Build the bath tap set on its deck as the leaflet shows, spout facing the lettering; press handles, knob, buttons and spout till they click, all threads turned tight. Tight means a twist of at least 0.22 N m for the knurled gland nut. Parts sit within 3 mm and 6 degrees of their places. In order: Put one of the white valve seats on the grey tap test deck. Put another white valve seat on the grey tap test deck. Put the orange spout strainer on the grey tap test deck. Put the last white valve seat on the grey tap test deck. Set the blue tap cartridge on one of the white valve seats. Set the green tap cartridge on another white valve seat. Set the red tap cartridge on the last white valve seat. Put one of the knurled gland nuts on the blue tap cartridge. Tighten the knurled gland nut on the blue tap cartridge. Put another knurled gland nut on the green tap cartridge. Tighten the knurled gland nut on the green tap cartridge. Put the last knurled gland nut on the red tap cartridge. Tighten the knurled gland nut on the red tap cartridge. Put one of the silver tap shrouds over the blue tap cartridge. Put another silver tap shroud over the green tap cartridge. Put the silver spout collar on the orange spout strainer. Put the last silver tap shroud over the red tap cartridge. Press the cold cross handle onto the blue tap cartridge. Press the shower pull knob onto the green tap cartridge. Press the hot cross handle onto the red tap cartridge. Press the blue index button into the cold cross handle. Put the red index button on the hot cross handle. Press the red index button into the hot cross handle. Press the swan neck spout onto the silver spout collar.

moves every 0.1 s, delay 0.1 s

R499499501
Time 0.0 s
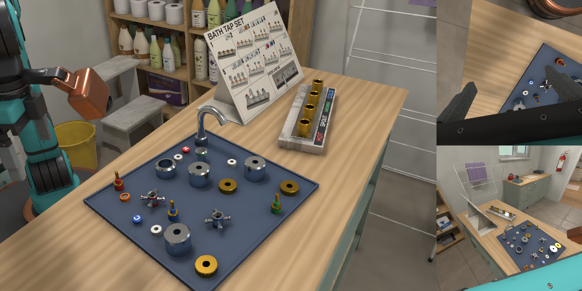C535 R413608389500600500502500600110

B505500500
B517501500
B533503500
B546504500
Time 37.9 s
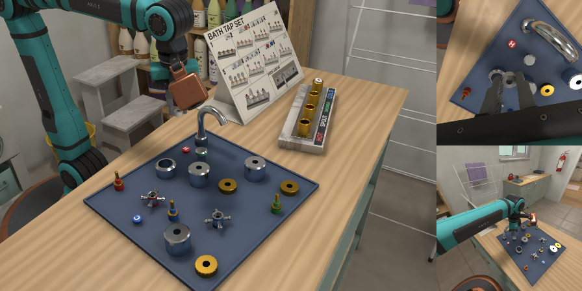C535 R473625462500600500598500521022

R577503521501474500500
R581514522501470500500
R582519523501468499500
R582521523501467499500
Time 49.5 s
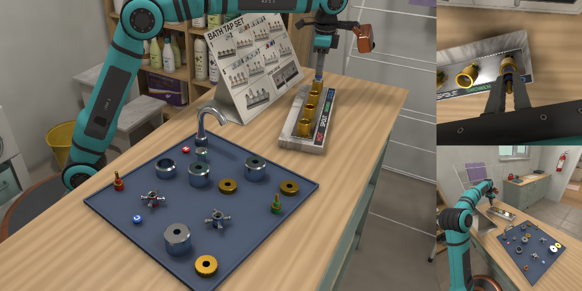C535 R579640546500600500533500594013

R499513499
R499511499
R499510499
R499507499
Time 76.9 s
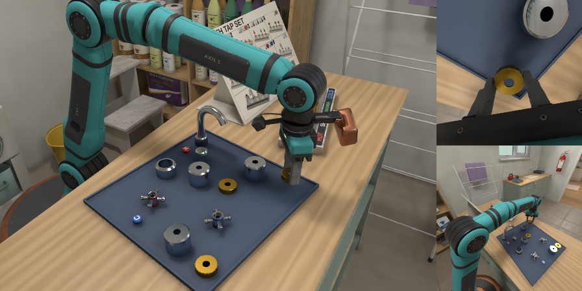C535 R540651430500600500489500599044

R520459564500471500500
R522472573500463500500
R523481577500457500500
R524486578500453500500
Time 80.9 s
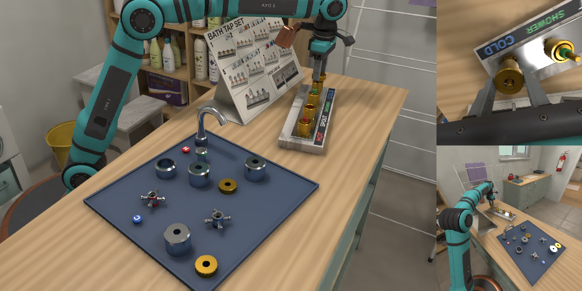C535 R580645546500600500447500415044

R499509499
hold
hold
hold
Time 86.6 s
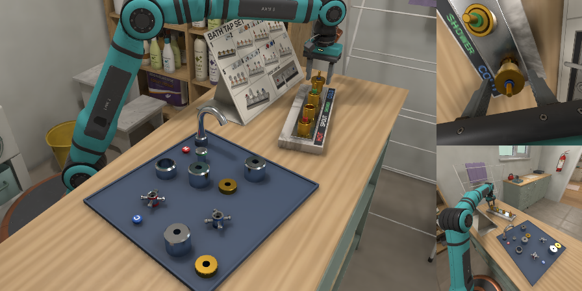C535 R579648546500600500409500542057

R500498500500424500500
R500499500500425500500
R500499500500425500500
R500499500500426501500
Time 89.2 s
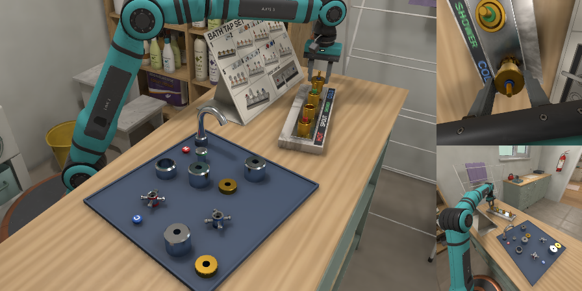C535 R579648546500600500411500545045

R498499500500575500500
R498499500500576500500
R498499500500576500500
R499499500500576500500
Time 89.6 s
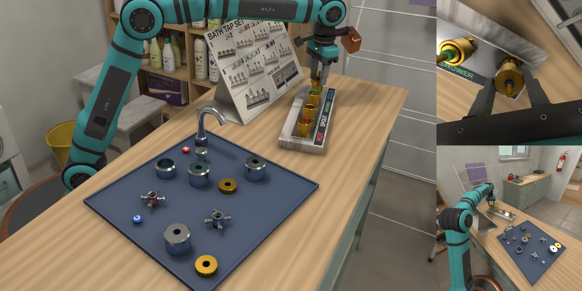C535 R579648546500600500473500596045

R499499500500575500500
R499499500500575500500
R499499500500576500500
R499499500500576500500
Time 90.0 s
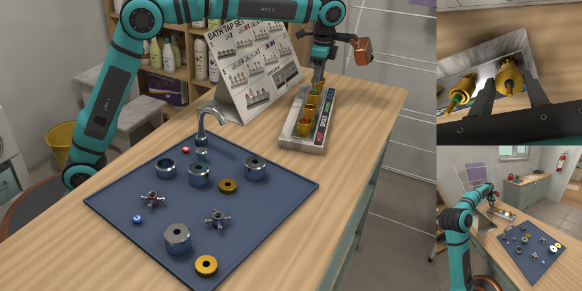C535 R579648546500600500553500585045

R499499500500576500500
R499499500500575500500
R499499500500575500500
R499499500500575500500
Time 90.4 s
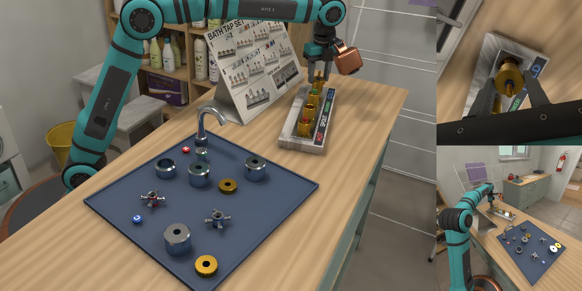C535 R579648546500600500598500517045

R500499500500575500500
R499499500500559500500
R499499500500537500500
hold
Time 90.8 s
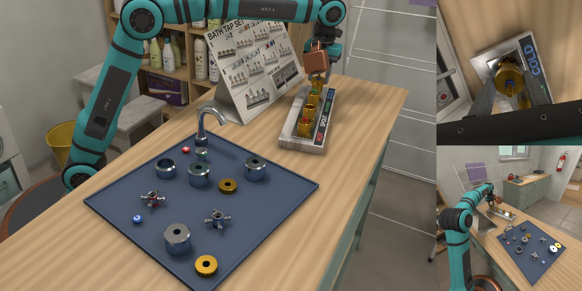C535 R580648546500600500584500445045

hold
hold
hold
R499499500500500500512
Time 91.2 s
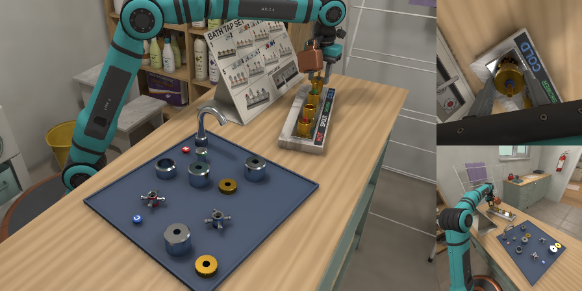C535 R580648546500600500578500438045

hold
R499498500500499500500
R499498499500483500500
R498498499500461500500
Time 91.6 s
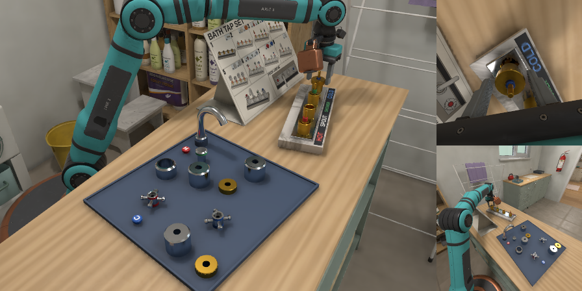C535 R580648547500600500579500439057

R498499499500441500500
R498499499500430500500
R498499499500426500500
R498498499500425500500
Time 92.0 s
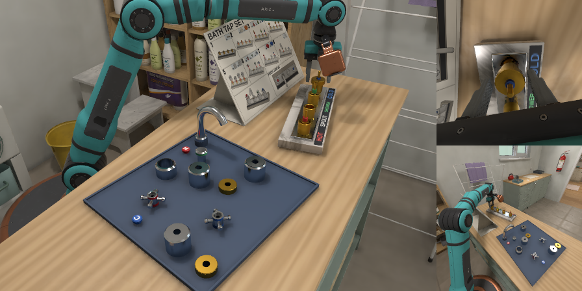C535 R579648546500600500600500495057

R498498499500424500500
R498498499500424500500
R499499499501424499500
R499499499501425499500
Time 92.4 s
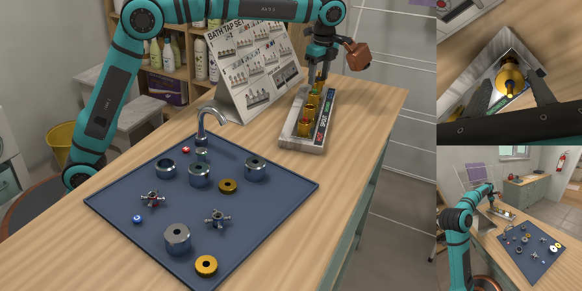C535 R579648546499600500570501571057

R499499498501425500500
R499498498500425500500
R499498498500424500500
R500498499500424500500
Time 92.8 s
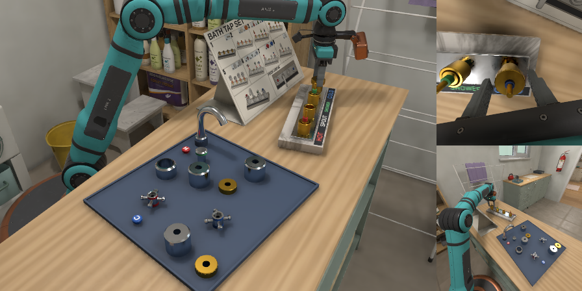C535 R579648546499600500495500600057

R500499499501424500500
R500499499501425500500
R500499499501425500500
R500498499500425500500
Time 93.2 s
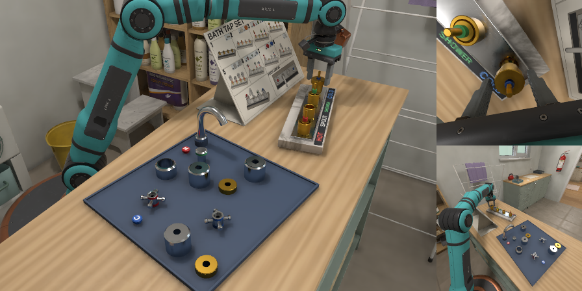C535 R579648546500600500422500563057

R500498499500424500500
R500499500500424500500
R500499500500425501500
R500499500500425501500
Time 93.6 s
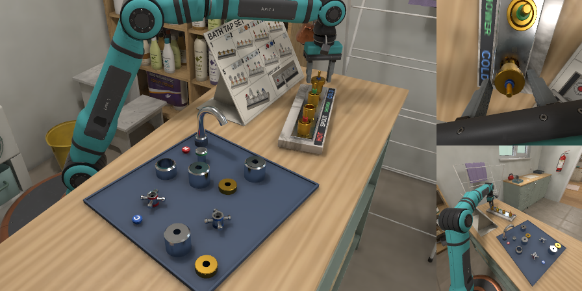C535 R580648546500600500401500485057

R500499500500425501500
R500499500500439500500
R499498500500461500500
hold
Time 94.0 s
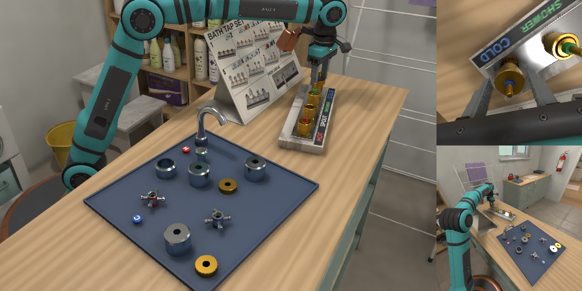C535 R580649546500600500439500421057

hold
hold
hold
R499499500500500500460
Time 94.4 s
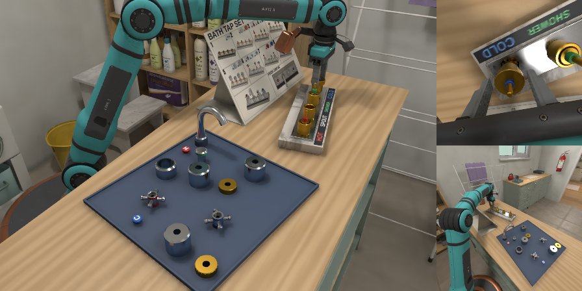C535 R580648546500600500447500415057

R499499500500500500460
R499499500500500500460
R499499500500500500490
R499499500500501500490
R499499500500515500490
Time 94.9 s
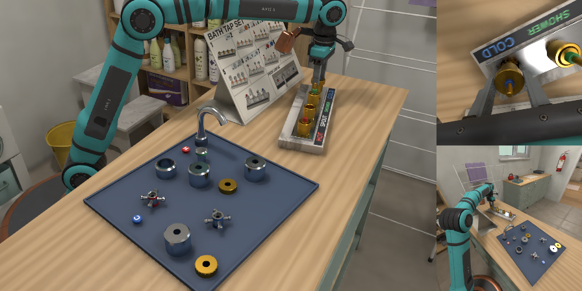C535 R580648546500600500447500415044

R499499499500537500500
R499499499500557500500
R499499499500569500500
R499499499500574500500
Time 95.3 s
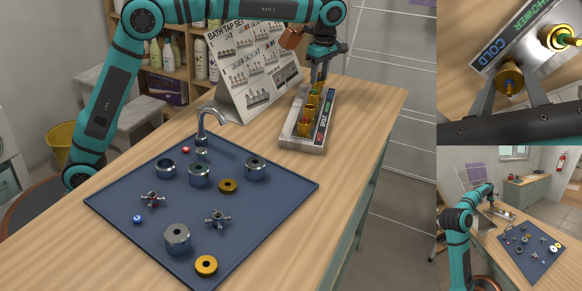C535 R580648546500600500418500443044

R499499499500575500500
R499499499500575500500
R498499499500575500500
R498499500500576500500
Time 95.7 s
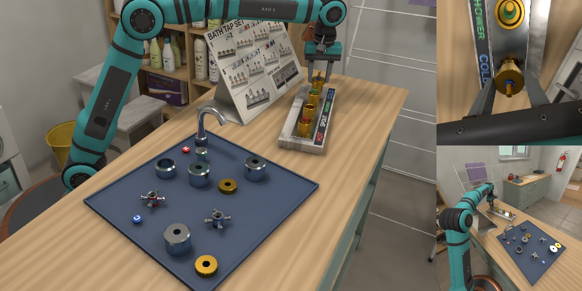C535 R579648546500600500402500521044

R498499500500576500500
R498499500500576500500
R498499500500575500500
R498499500500575500500
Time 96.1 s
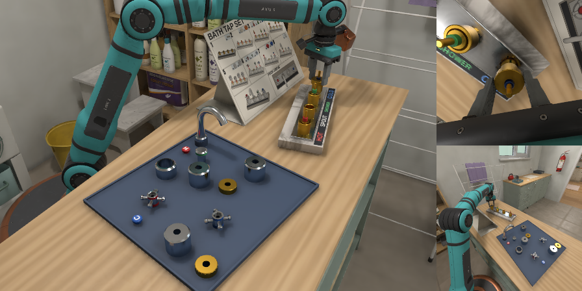C535 R579648546499600500450500587044

R499499500500576500500
R499499500500576500500
R499499500500576500500
R499499500499575500500
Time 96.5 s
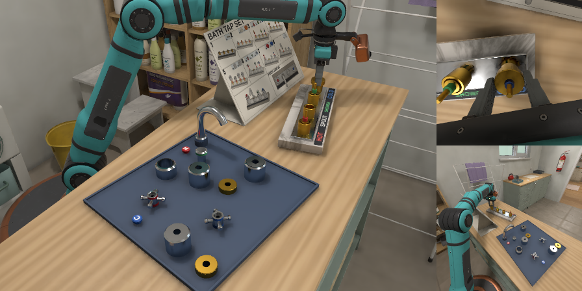C535 R579649546500600501531500595044

R499499500499575500500
R499499500499575500500
R499499500500576500500
R499499500500576500500
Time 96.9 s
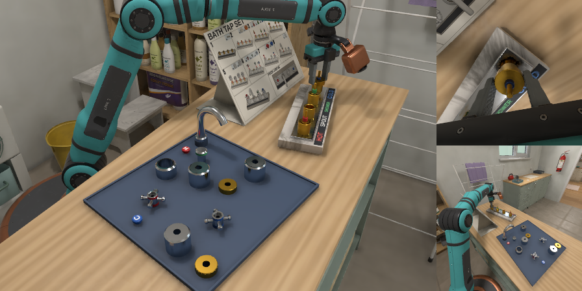C535 R579649546500600500591500541044

R499499500500576500500
R499499500500576500500
R499499500500563500500
R499499500500541500500
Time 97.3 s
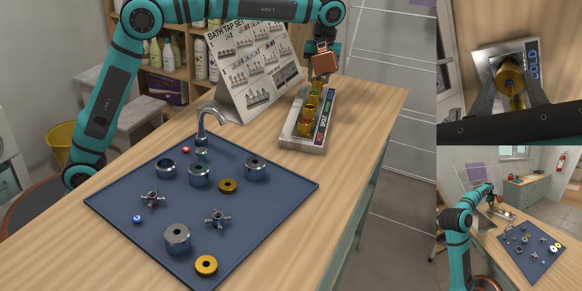C535 R580649546501600500592500460044

hold
hold
hold
hold
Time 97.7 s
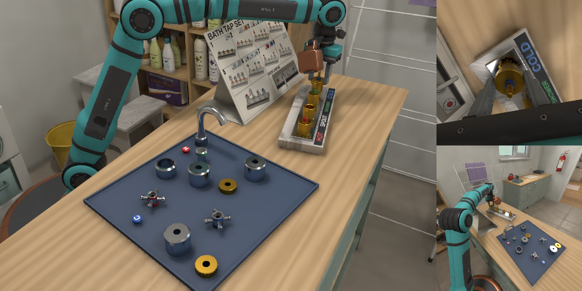C535 R580649546501600500578500438044

hold
R499499500500500500512
hold
hold
hold
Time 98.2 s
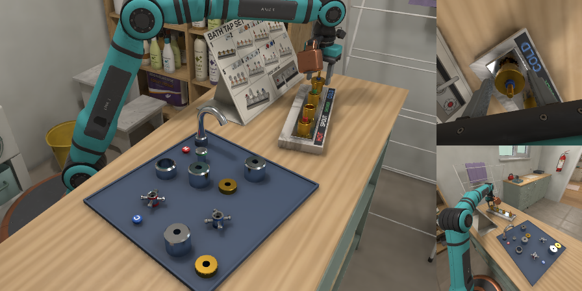C535 R580649546500600500578500438056

R499498499500487500500
R498498500500465500500
R498499500500444500500
R498499500500431500500
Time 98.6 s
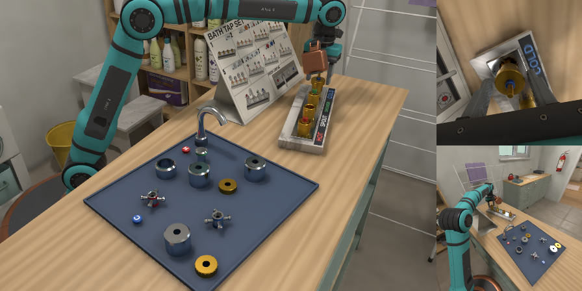C535 R579649546500600500589500454056

R498499499500426500500
R498498499500425500500
R498498499500425500500
R498498499500425500500
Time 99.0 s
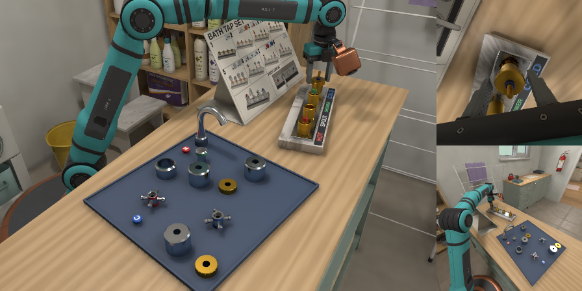C535 R579649546500600500595500532056

R499499498500425500500
R499499498501424499500
R499499498501424499500
R499498498501424500500
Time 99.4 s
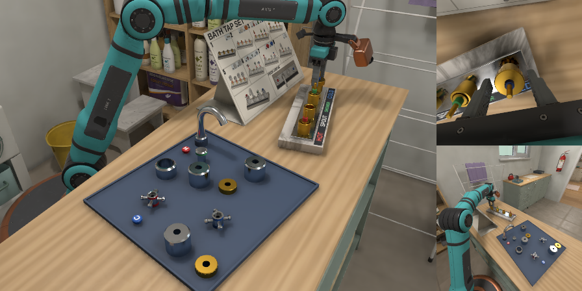C535 R579649546499600500540500592056

R499498499500425500500
R500499499500425500500
R500499499501425500500
R500499499501424500500
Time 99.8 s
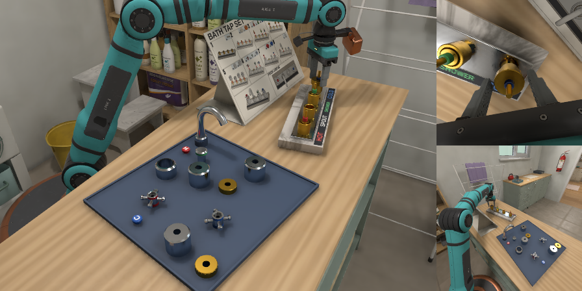C535 R579649546500600499459500591056

R500498499501424500500
R500498499500424500500
R500498499500425500500
R500499499500425500500
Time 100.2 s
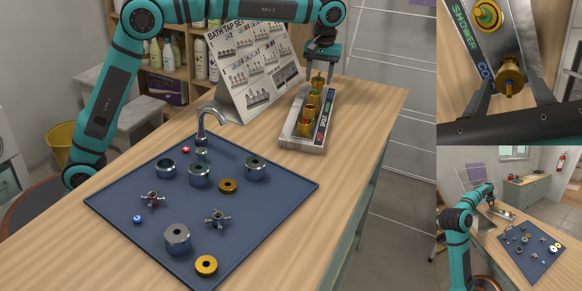C535 R579649546500600500405500530056

R500499500500425500500
R500499500500425500500
R500498500500424501500
R499498500500435501500
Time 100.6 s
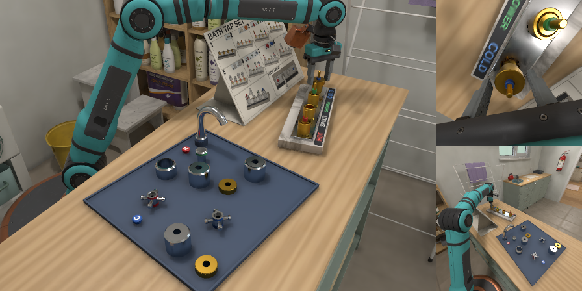C535 R580649546501600500413501450056

R499499500500457501500
R499499500500478500500
hold
hold
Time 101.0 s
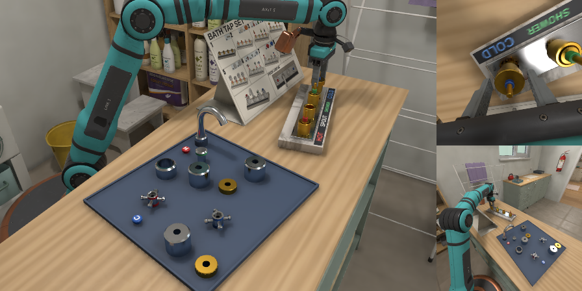C535 R580649546500600500446500416056

hold
hold
R499499500500501500460
R499499500500501500460
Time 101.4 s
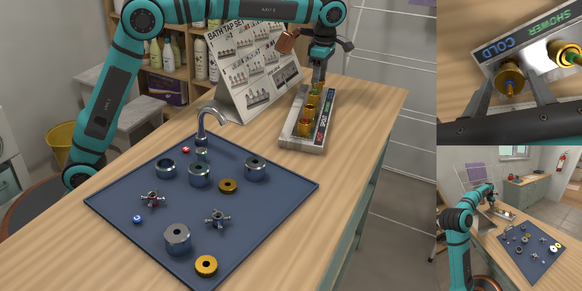C535 R580649546500600500447500415053

R499499500500500500460
R499499500500500500490
R499499500500510500490
R499499499500532500490
R499499499500554500500
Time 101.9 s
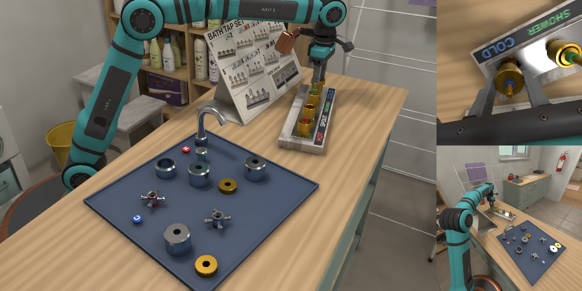C535 R580649546500600500445500416044

R499499499500568500500
R499499499500573500500
R499499499500575500500
R498499499500575500500
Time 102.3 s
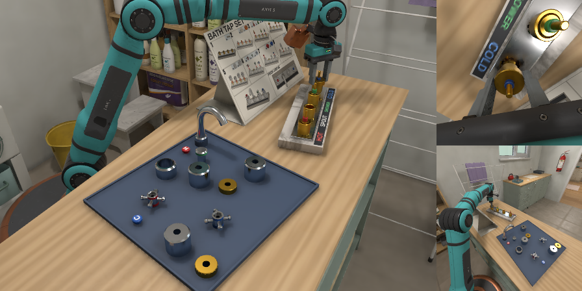C535 R580649546500600500406500466044

R498499499500575500500
R498499500500575500500
R498499500500576500500
R498499500500576500500
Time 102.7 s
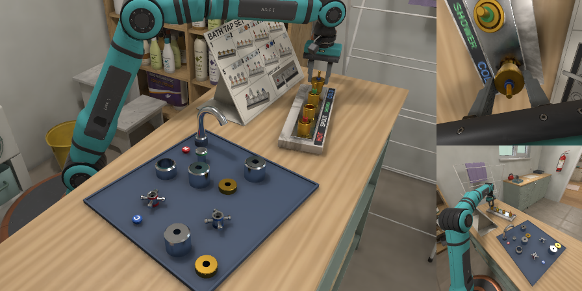C535 R579649546500600500411500546044

R498499500500576500500
R499499500500576500500
R499499500500575500500
R499499500500575500500
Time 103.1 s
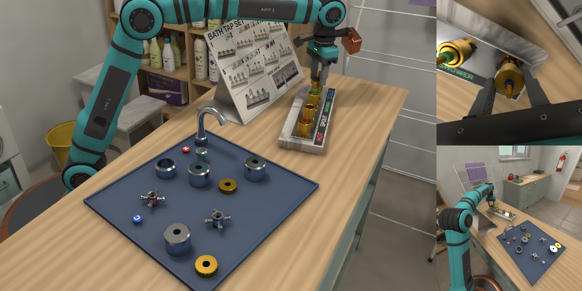C535 R579649546500600500475500597044

R499499500500575500500
R499499500500576500500
R499499500500576500500
R499499500500576500500
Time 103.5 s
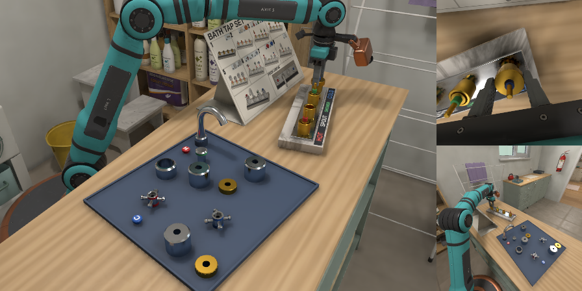C535 R579649546500600500555500584044

R499499500500576500500
R499499500500575500500
R499499500500575500500
R499499500500575500500
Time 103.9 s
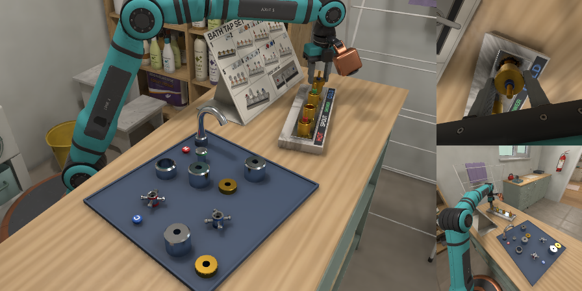C535 R579649546500600500599500515044

R499499500500567500500
R499499500500546500500
hold
hold
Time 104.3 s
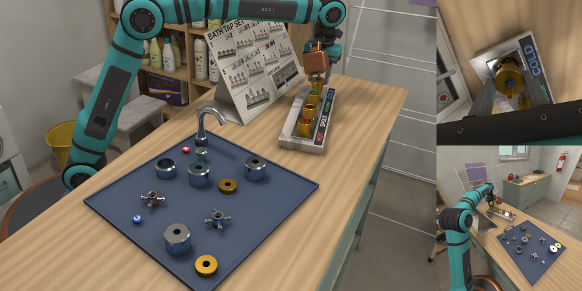C535 R580649546500600500584500445044

hold
hold
hold
R499499500500502500515
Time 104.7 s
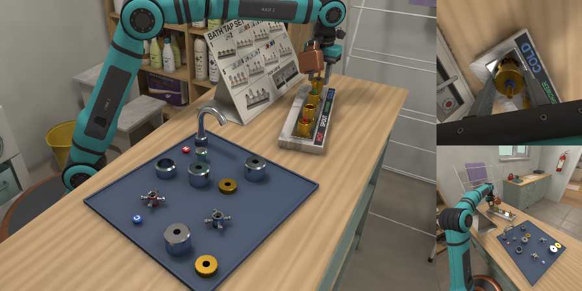C535 R580649546500600500579500439044

hold
hold
hold
hold
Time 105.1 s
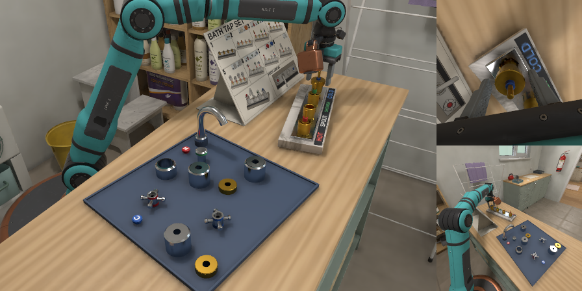C535 R580649547500600500578500438059

R499498499
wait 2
R498485499
R496471496500499500500
R489457485500496500500
R480452471500492500500
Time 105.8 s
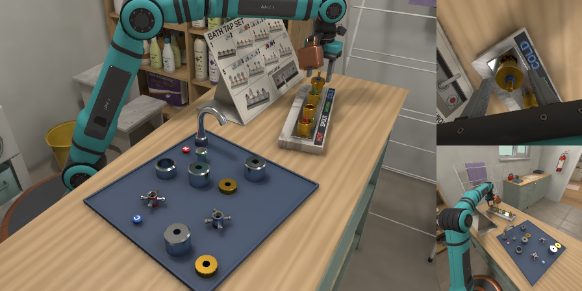C535 R579644546500600500579500438059

R469463454500486500500
R461478441500481500500
R455493434500476500500
R453500430500473500500
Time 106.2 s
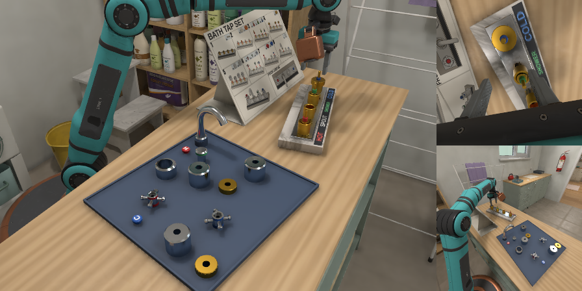C535 R570634532500600500587500451059

R452504429500470500500
R452505429500467500500
R452506430499465500500
R453506430499464500500
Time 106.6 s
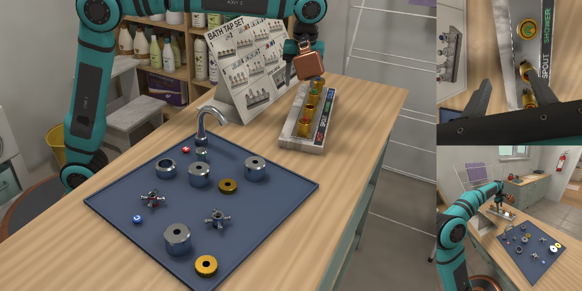C535 R555635510500600501599500483059

R452506430499463500500
R452506430499463500500
R452505430499462500500
R452506430499463500500
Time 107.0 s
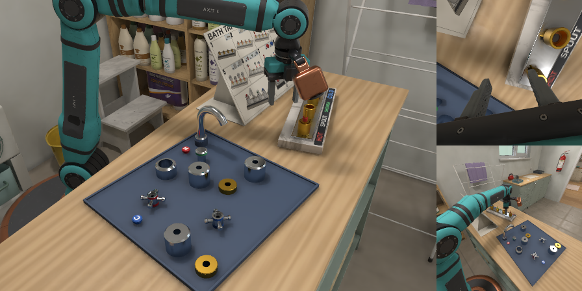C535 R540638488500600501597500523059

R452506430499463500500
R452506430499464500500
R453505430499466500500
R453506430499468500500
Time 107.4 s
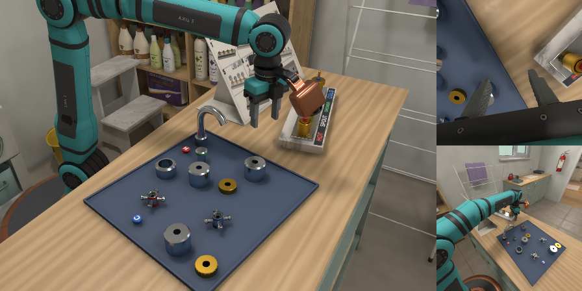C535 R525640466500600501580500560059

R453507430499470500500
R453509432499473500500
R456516437499478500500
R462525445500483500500
